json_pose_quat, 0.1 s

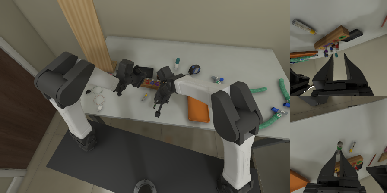R 372 55 68, 22 28 -94, 13 94 31, 11. L 473 181 100, 76 -36 -54, 52 84 16, 32. Camera 19 19 730, 49 14 -86, 28 -96 0
{"right": {"position": [0.372, 0.055, 0.068], "rotation": [0.099, 0.083, 0.980, 0.149], "gripper": 0.011}, "left": {"position": [0.473, 0.181, 0.100], "rotation": [0.474, 0.275, 0.834, -0.060], "gripper": 0.032}}

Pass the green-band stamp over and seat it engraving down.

{"right": {"position": [0.377, 0.064, 0.073], "rotation": [0.045, 0.111, 0.977, 0.176], "gripper": 0.001}, "left": {"position": [0.441, 0.177, 0.121], "rotation": [0.480, 0.340, 0.807, -0.054]}}
